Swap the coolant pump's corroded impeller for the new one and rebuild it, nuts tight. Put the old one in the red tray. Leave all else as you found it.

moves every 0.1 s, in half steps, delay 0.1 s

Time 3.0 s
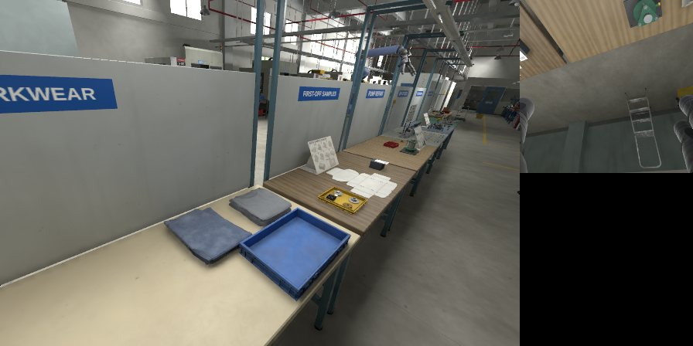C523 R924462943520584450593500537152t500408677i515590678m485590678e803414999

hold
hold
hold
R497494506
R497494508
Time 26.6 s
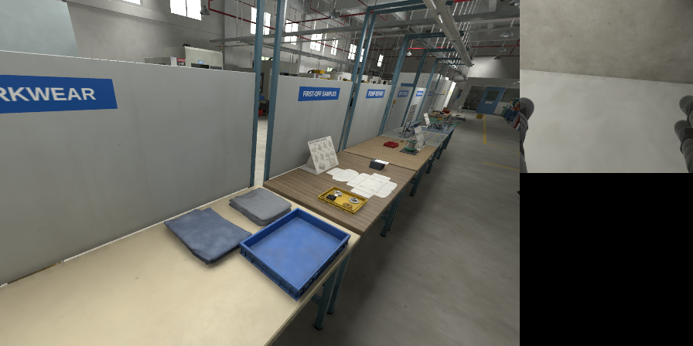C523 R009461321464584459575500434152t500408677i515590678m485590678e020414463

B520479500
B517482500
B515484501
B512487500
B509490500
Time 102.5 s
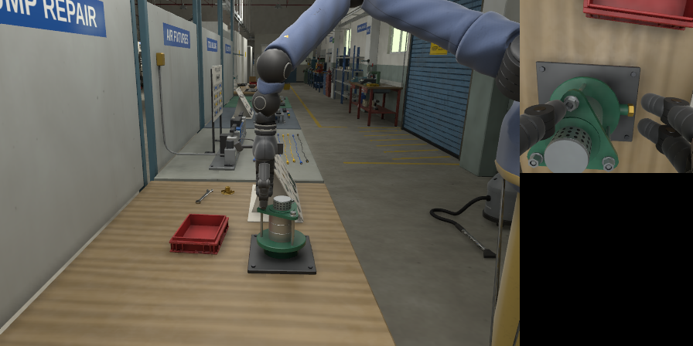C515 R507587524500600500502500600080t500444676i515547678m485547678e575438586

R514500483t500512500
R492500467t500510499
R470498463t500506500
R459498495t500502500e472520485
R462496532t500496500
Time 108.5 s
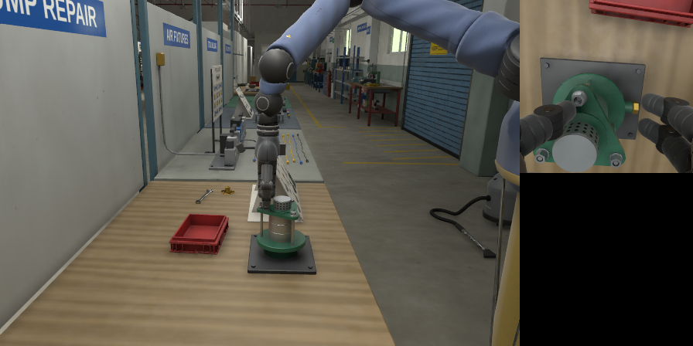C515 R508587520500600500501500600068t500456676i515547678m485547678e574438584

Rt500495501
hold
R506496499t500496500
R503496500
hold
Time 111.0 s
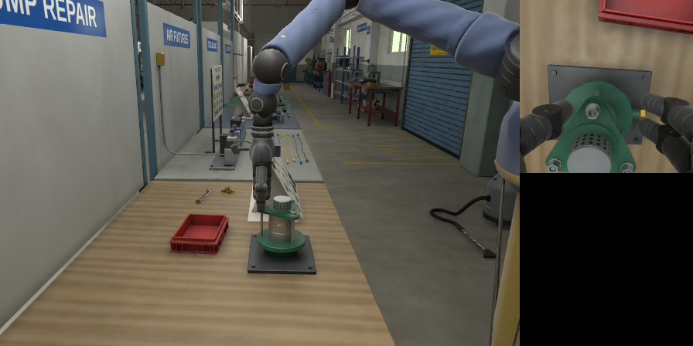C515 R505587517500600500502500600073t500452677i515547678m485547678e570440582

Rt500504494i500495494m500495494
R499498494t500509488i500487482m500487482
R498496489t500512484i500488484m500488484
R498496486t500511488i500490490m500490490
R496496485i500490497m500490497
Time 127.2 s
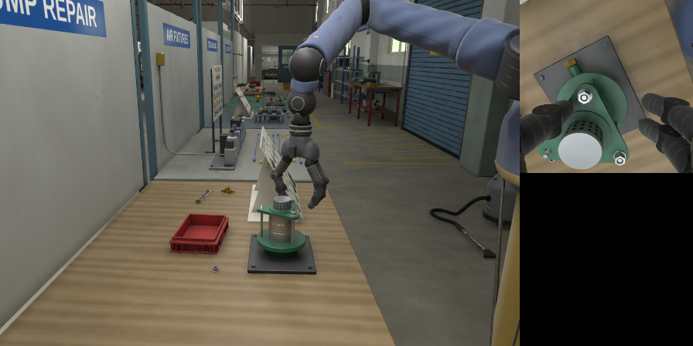C515 R531586518500600500586500449074t500452677i515548678m485548678e584450599

R502510497
R501510498
R501498498t500499500
hold
hold
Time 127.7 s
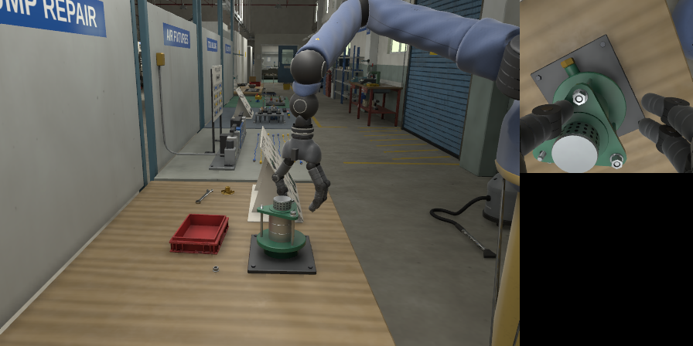C515 R531588518499600500586501449074t500452677i515548678m485548678e583452599

hold
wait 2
R502498501
R498498520
R499498536
R525498530
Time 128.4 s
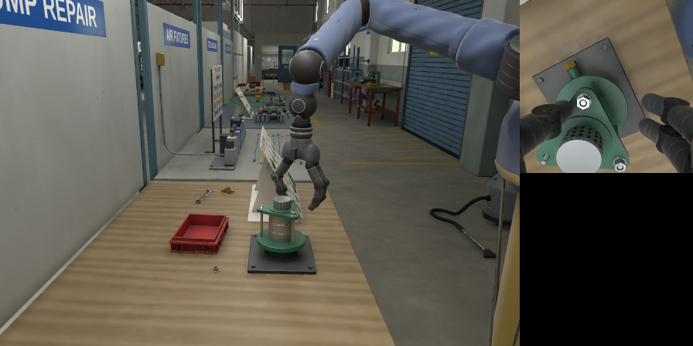C515 R531588521500600500586501449074t500451677i515548678m485548678e584451600

R553496511
R546496491
R520496480e490512497
R495500479
R487500483
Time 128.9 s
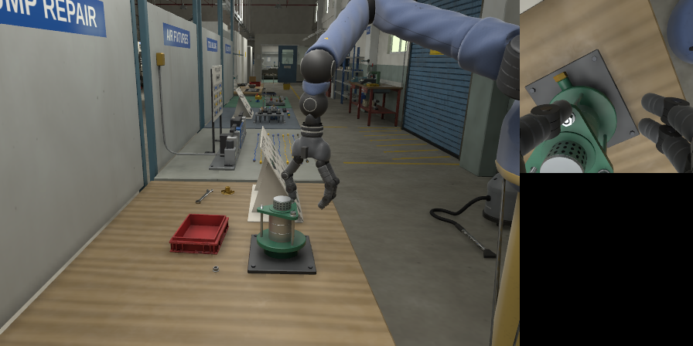C515 R538587522499600500586501448075t500450677i515548678m485548678e589449603

R485500479
R489500475t500503500
R494500471
R497500473t500508499
R490500480t500510499
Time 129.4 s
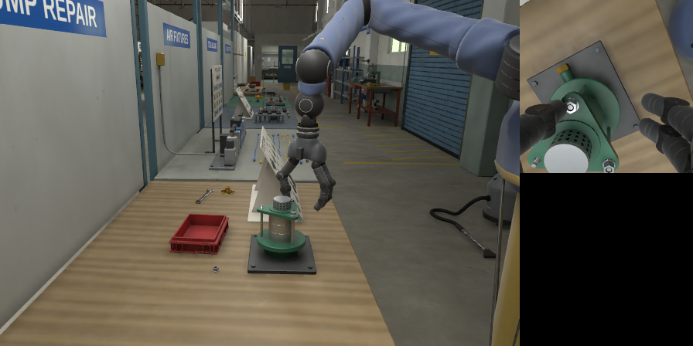C515 R535587518499600501585501448081t500444677i515548678m485548678e585450601

R480500493t500511499
R478498521t500510500
R487498545t500503500e521498515
R522498541t500498501e534498525
R553496516t500496501e530496519
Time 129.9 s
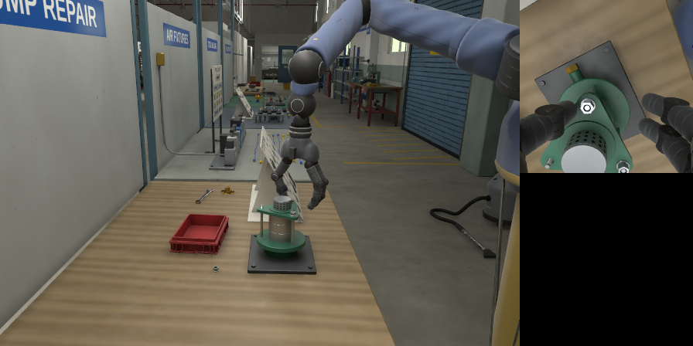C515 R531588523500600500586500449070t500456676i515548678m485548678e585450600

R546496491t500496500e510502507
R518498478
R497500480
R487500483
R485500479
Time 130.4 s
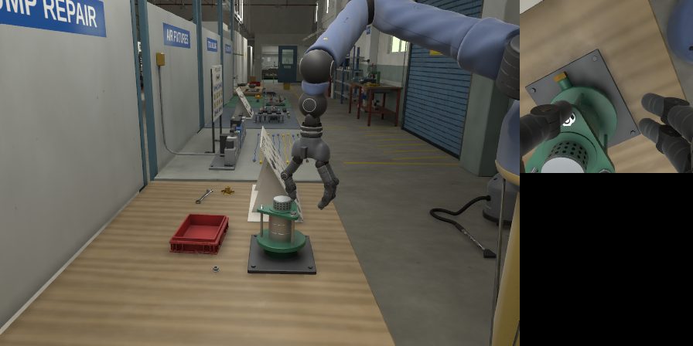C515 R538588522499600501585501448074t500451676i515548678m485548678e589450603

R487500473
R494500471
R497500473t500507501
R490500480t500509501
R479500495t500511501
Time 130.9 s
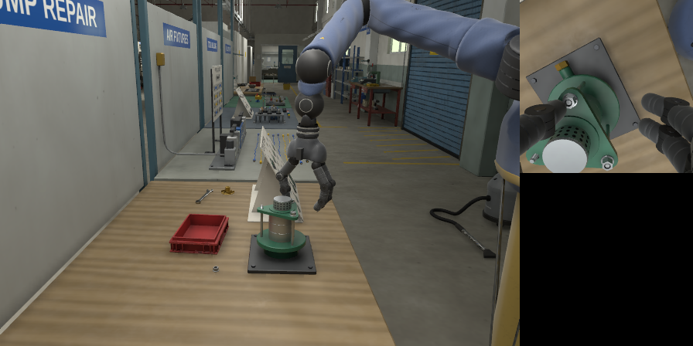C515 R534587517499600501586501448080t500445677i515548678m485548678e585451600

R476500522t500509500
R487498545t500503500e523500516
R524498539t500498500e534500525
R553498516t500497500
R545496493t500497500
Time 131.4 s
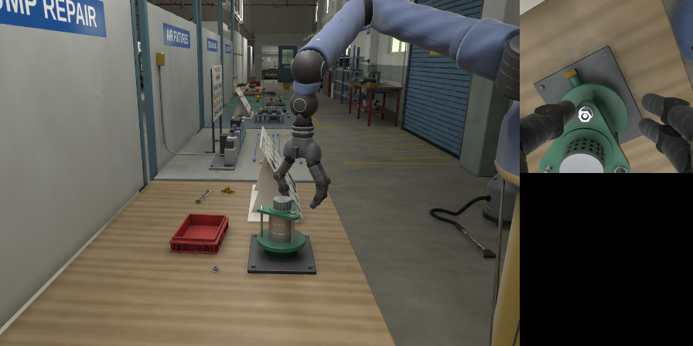C515 R534588523500600500586500449072t500454677i515548678m485548678e588450602

R517498480
R495500479
R487500483
R485500479
R487500473t500501499
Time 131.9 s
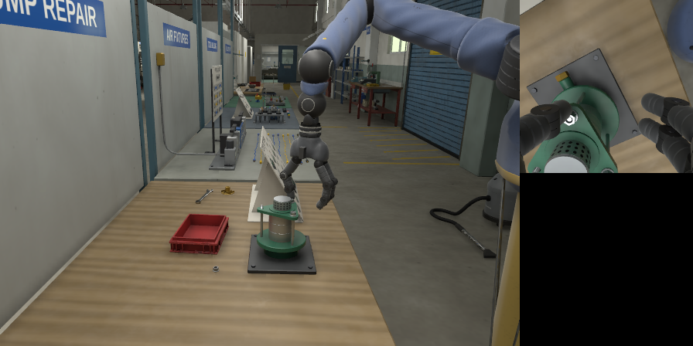C515 R537588522499600501585501448076t500449677i515548678m485548678e588450602

R494500471t500504499
R500498473t500507499
R491498481t500510500
R480498493t500512500
R476498522t500510500e503508507
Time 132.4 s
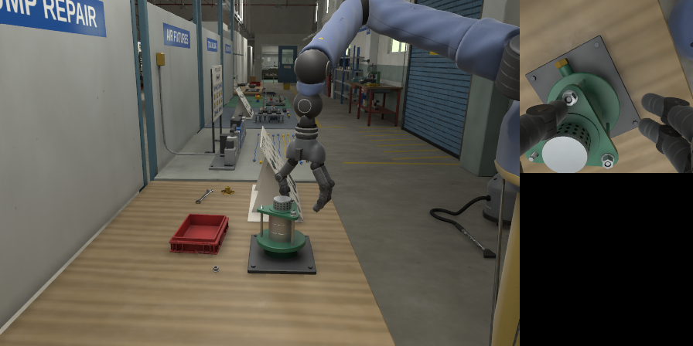C515 R533588517499600500586501449077t500449676i515548678m485548678e584450599

R487498545
R521498540t500498500
R553496516t500496500
R546496491
R518498478
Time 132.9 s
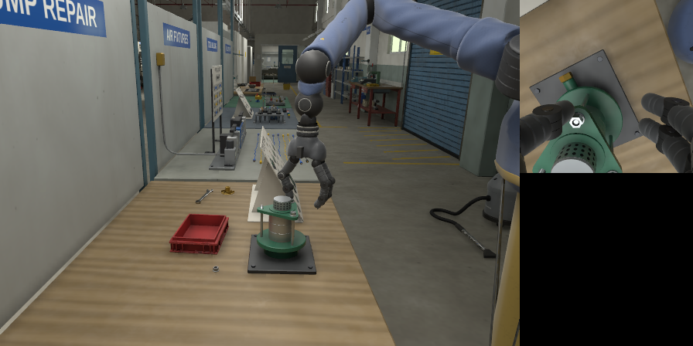C515 R537588524500600500586500449073t500453676i515548678m485548678e589449603

R495500479
R486500485
R485500479
R487500473
R494500471t500503501e477518491
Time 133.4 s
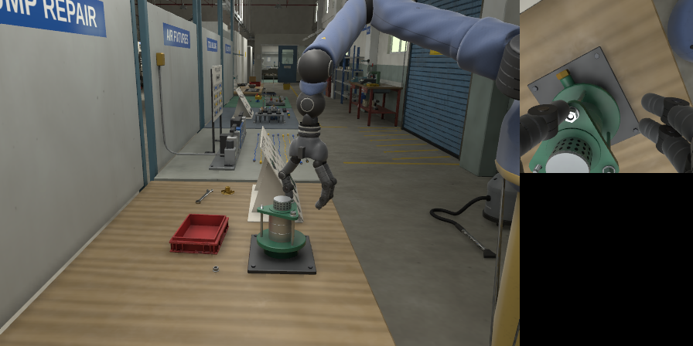C515 R536587521499600501585501448079t500447676i515548678m485548678e587449601

R497500473t500507501
R491500481t500509501
R480500493t500511500
R478500521t500510499
R487498545t500504499
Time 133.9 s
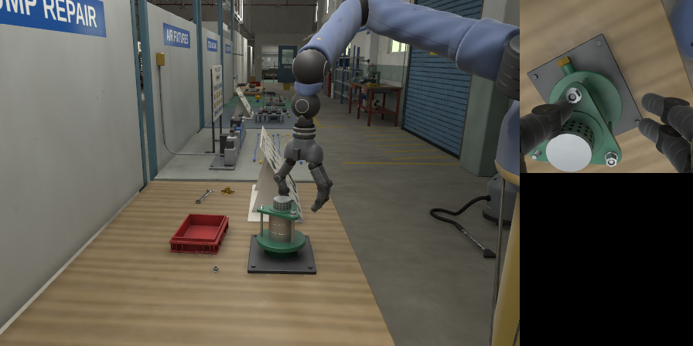C515 R532588517500600500586501449073t500453677i515548678m485548678e583451599

R522496541t500499500
R553496516t500497500e530498519
R545496493t500497500
R517498480t500497500
R495500479
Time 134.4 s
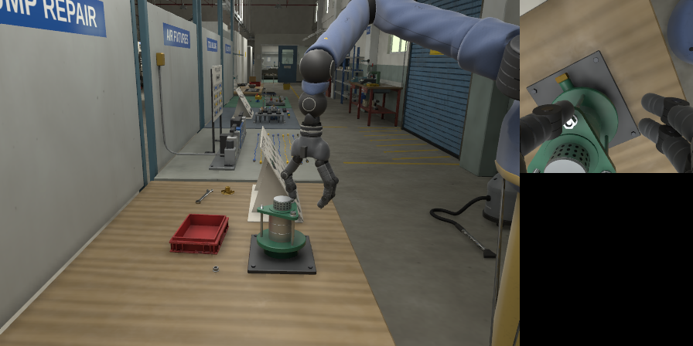C515 R538587523499600500586501449073t500453677i515548678m485548678e590449603

R487500483
R485500479
R487500473
R494500471t500504500
R497500473t500507500
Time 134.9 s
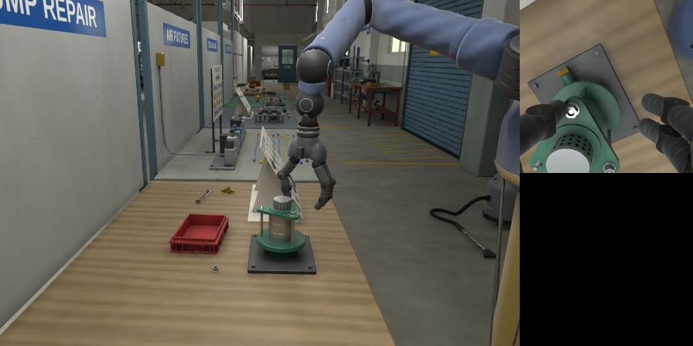C515 R535587519499600501585501448081t500444677i515548678m485548678e585450600

R491500481t500510500
R480498493t500511500
R478498521t500510500e501508506
R481498543t500505500
R490498537t500498500
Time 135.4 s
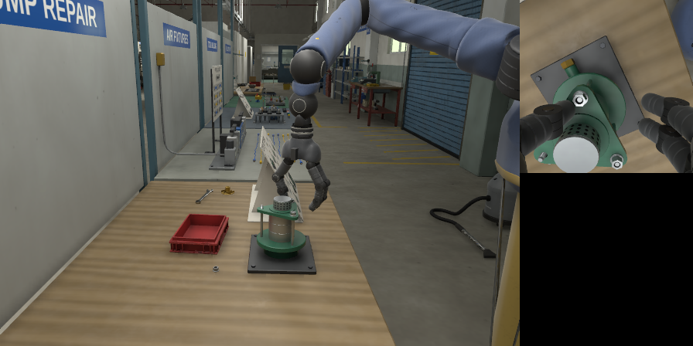C515 R531588520500600500586500449071t500455677i515548678m485548678e584451599

Rt500496500
hold
hold
R533498499
R560496499
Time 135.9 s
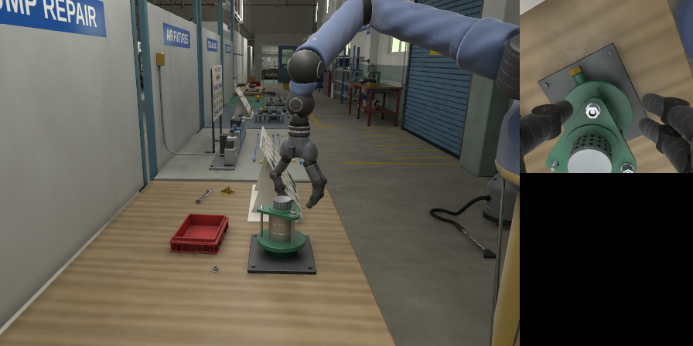C515 R532588523500600500586500449074t500452677i515548678m485548678e587450602

R549494491
R518496481
R496500482
R487500483e482516494
R485500479
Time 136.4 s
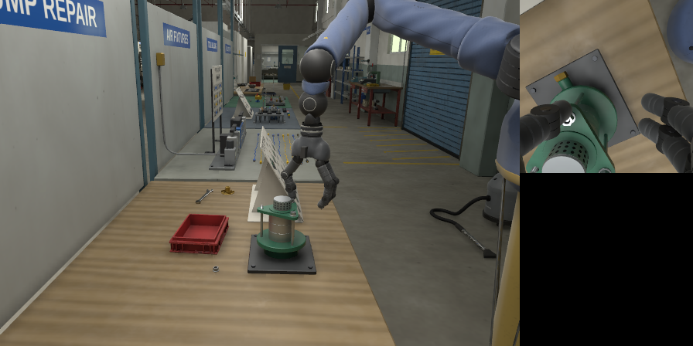C515 R537587522499600501585501448075t500450677i515548678m485548678e588449602

R485500472
R492500470t500505500
R497502473t500508500
R491502481t500510500
R481500496t500511500
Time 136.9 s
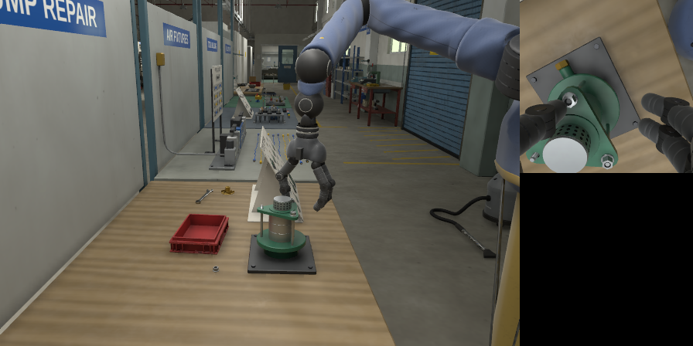C515 R534587517499600501586501448080t500445677i515548678m485548678e584451600

R478498524t500509500
R487498545t500504500
R522496538t500498500e534496522
R553496516t500496500e532500523
R545496493
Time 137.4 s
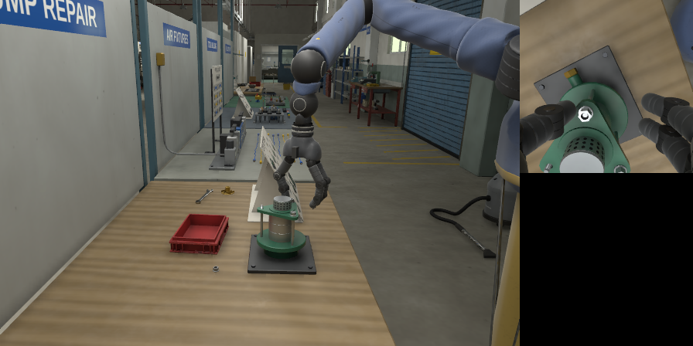C515 R534588523500600500586500449071t500454677i515548678m485548678e588449602

R518498478
R495500479t500499500
R487500483
R485500479
R487500471
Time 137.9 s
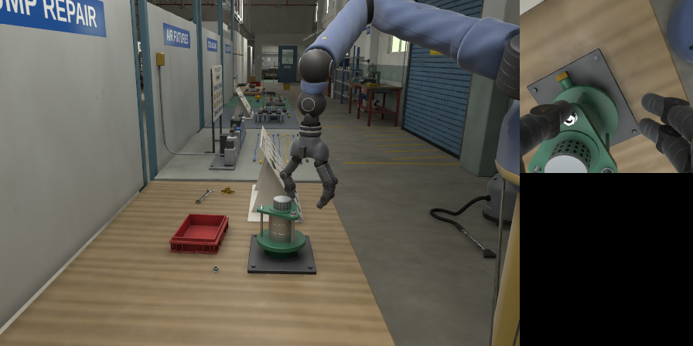C515 R537587522499600501585501447076t500449677i515548678m485548678e588449602

R492500470t500504500
R497500473t500508500
R491500481t500510500
R480498493t500511500
R478498521t500510499
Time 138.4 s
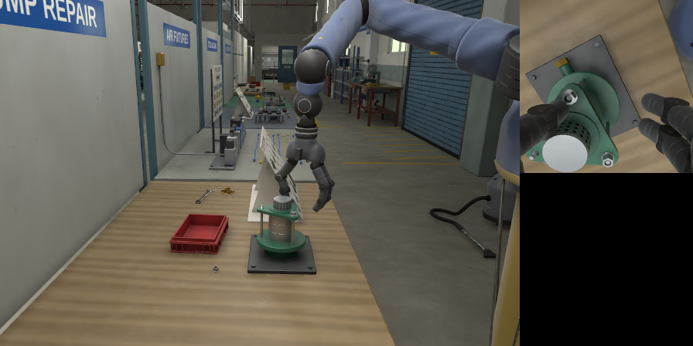C515 R533587516499600501586501449076t500449677i515548678m485548678e583450599

R487498545t500504500e523500516
R522496541t500498500e534498522
R553496516t500496500e530496519
R546496491e510500507
R518498478t500498500
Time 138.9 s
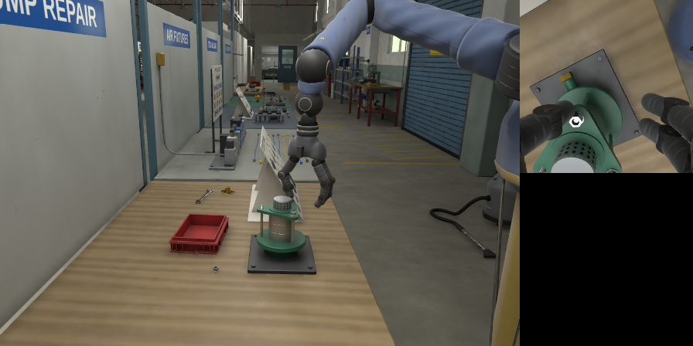C515 R537587523500600500586500449073t500453676i515548678m485548678e589449603

R497500480
R487500483
R484500478
R485500472
R492500470
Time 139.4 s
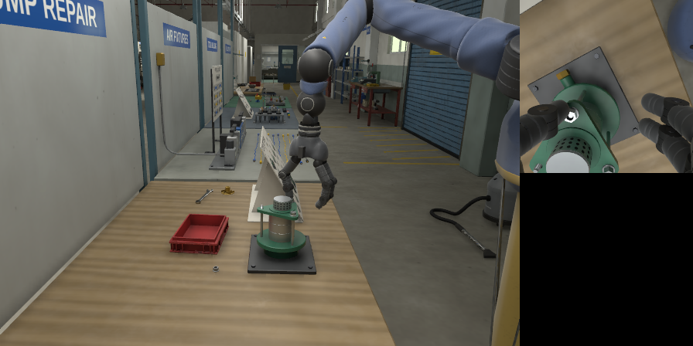C515 R536587521499600501585501447079t500446676i515548678m485548678e587449602

R497500473t500508501
R491500481t500510500
R480500493t500511500
R478498521t500510500
R487498545t500504500e523502519
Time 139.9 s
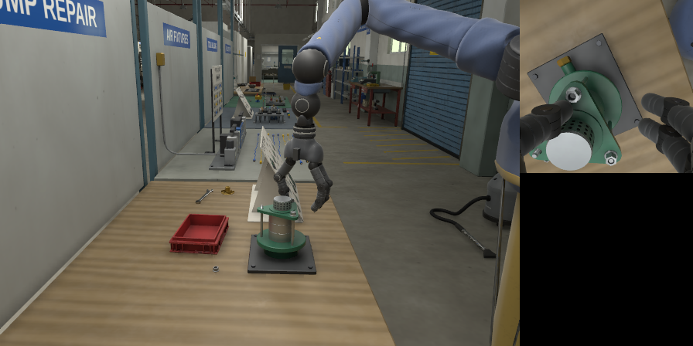C515 R532587517500600500586501449072t500453677i515548678m485548678e583450599

R521496540t500498500
R553496516t500496500
R546496491
R520498480t500498500
R497500480
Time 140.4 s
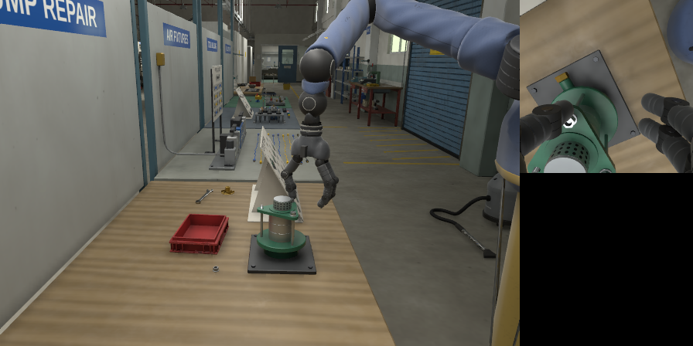C515 R538587522499600500586501449074t500452677i515548678m485548678e590449603

R487500483
R484500478
R485500472
R492500470t500504500
R497500473t500508500
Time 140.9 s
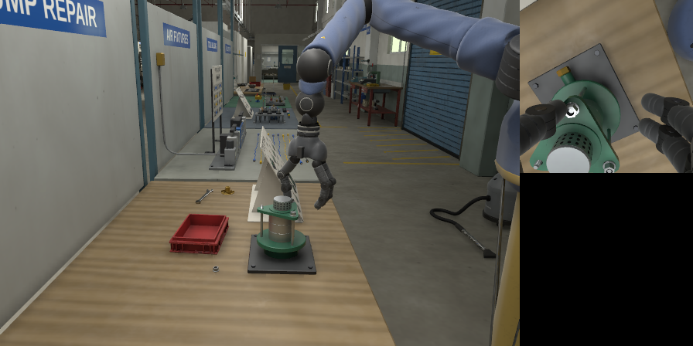C515 R535587520499600501585501448081t500444677i515548678m485548678e586449601

R491500481t500510500
R480500493t500512500e481516492
R478498521t500510499e501510506
R486498544t500505499
R521496540t500498500
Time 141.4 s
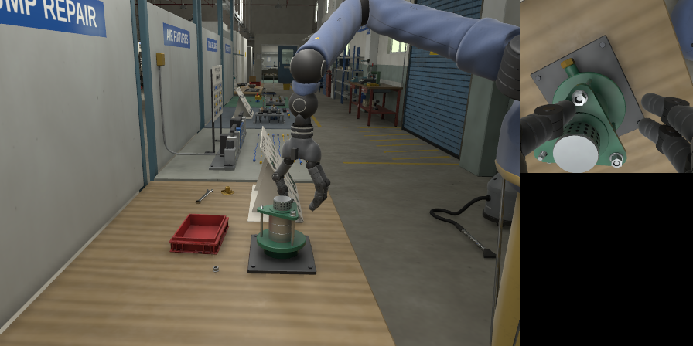C515 R531587520500600500586500449070t500455676i515548678m485548678e584451599

R553496516t500496501
R547496492
R520498480t500498500
R495500479
R486500482
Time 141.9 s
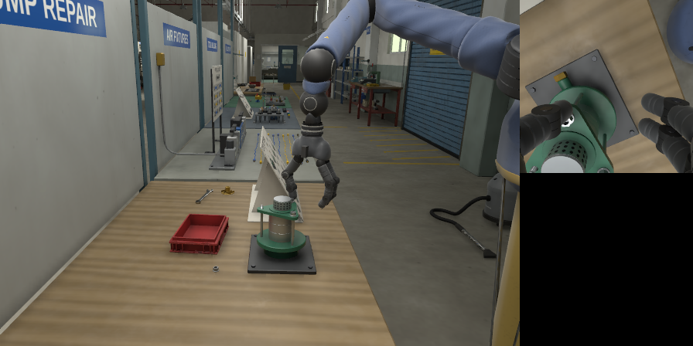C515 R538587522499600500586501448075t500451677i515548678m485548678e589448602

R484500478
R485500472e475518490
R492500470
R497500473t500508500
R491498481t500510500
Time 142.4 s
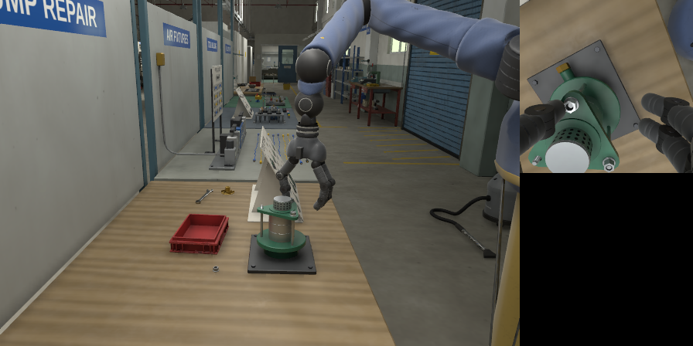C515 R534587517499600501586501448081t500444677i515548678m485548678e584450600

R480498493t500511500
R478498521t500510500
R483498544t500504500
R490496537t500498500
R499496514t500496500
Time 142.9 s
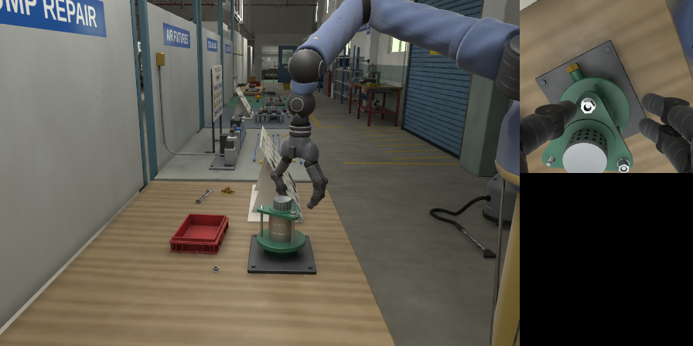C515 R530587522500600500586500449070t500455677i515548678m485548678e585449600

hold
hold
R531498498e509506509
R557498499e521504515
R549498491
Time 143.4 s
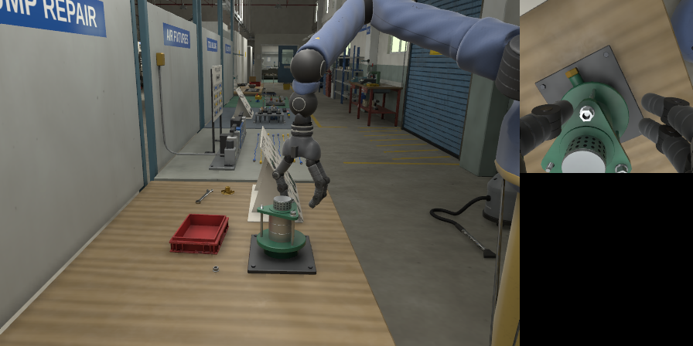C515 R534587523500600500586500449074t500452677i515548678m485548678e588449602

R518498481
R497498480
R486500482
R484500478
R487498471
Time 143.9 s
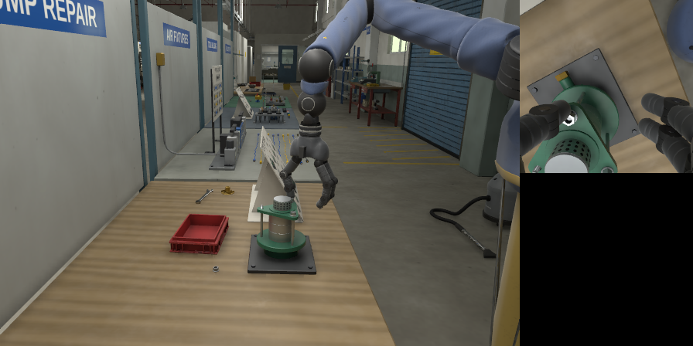C515 R537587522499600501585501447078t500448677i515548678m485548678e588449602

R494498471t500506500
R499500474t500509500
R491500481t500511500
R480498493t500513499
R476498522t500511499
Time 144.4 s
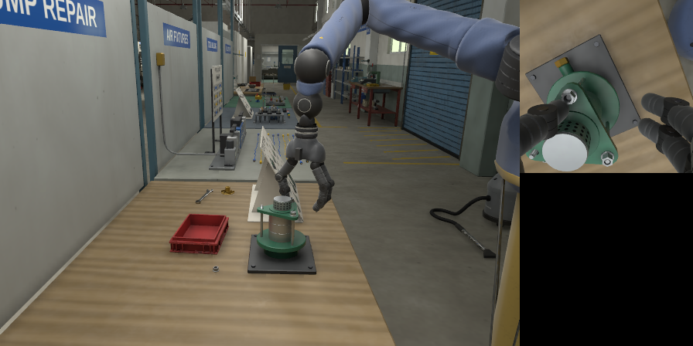C515 R533587516500600500586501449076t500450677i515548678m485548678e583450599

R487498545t500504500e522500518
R521496540t500497500e534500525
R553496516t500495501
R545496493
R520498480t500498500
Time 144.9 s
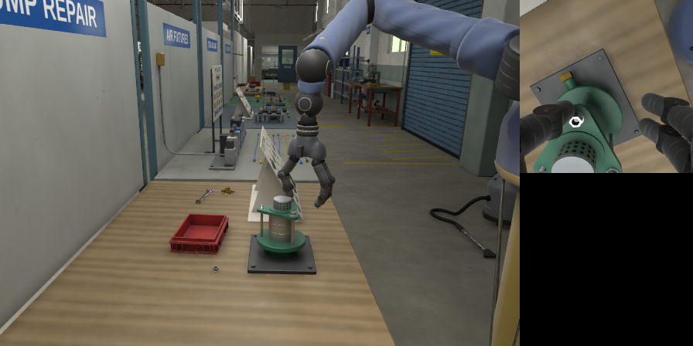C515 R538587523499600500586501449073t500452677i515548678m485548678e590449603

R495500479t500499500
R486500482
R484500478t500501500
R487500471t500503500
R494498471
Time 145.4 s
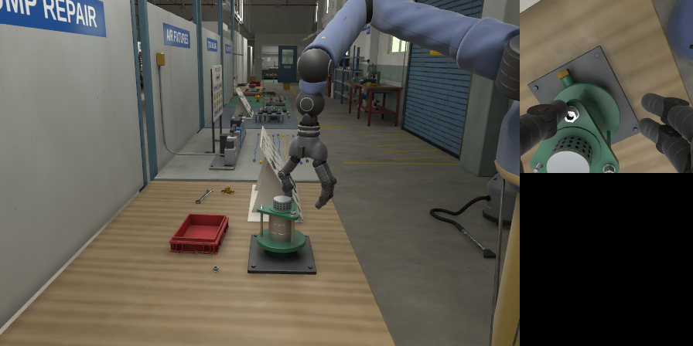C515 R536587521499600501585501448080t500445677i515548678m485548678e587449601

R499498474t500509500
R493498483t500511499
R480498493t500512499
R475498521t500511499e499508504
R486498544t500505500e520502517
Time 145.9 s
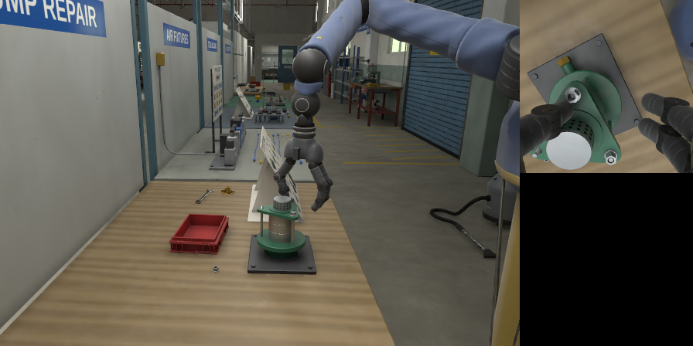C515 R531587518500600500586500449070t500455676i515548678m485548678e584450599

R522498538t500498501e534496525
R554496517t500495501e530494517
R545496493
R518498478
R495500479
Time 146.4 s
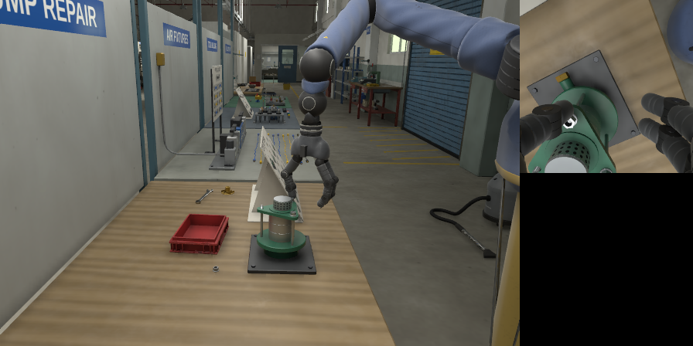C515 R538587522499600500586501448075t500450677i515548678m485548678e589449603

R487500483
R485498477
R487498471
R492498470t500506499
R499500474t500509499
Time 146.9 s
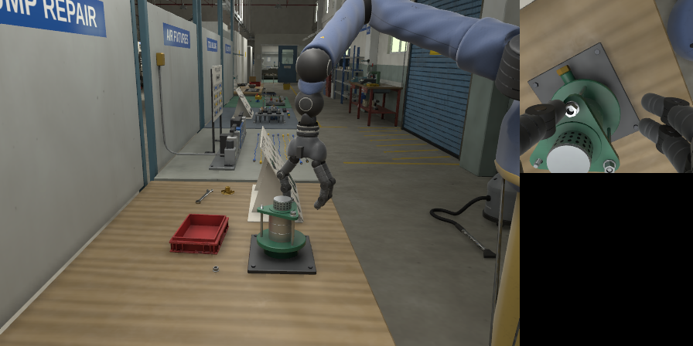C515 R535587519499600501585501448081t500444677i515548678m485548678e586449601

R493498483t500511499
R480498493t500512499
R476498522t500511499e500508503
R486498544t500504500e522504518
R522496538t500497501
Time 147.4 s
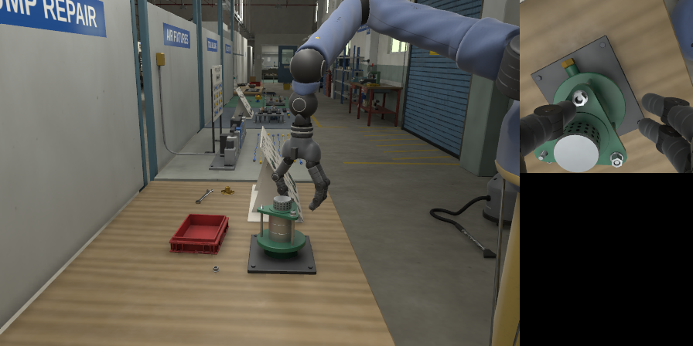C515 R530587521500600500586500449069t500457676i515548678m485548678e586450600

R553496516t500495501
R545496493
R520498480t500498500
R497500480
R487500483
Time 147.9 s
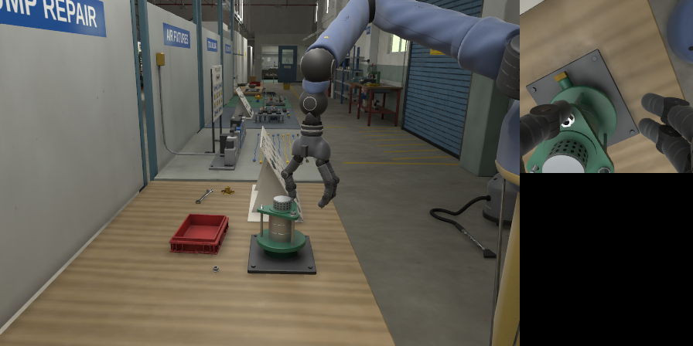C515 R538587522499600501585501448076t500450677i515548678m485548678e589449602

R484500478
R487500471t500503500
R492498470t500506500
R499498474t500510500
R493498483t500511500
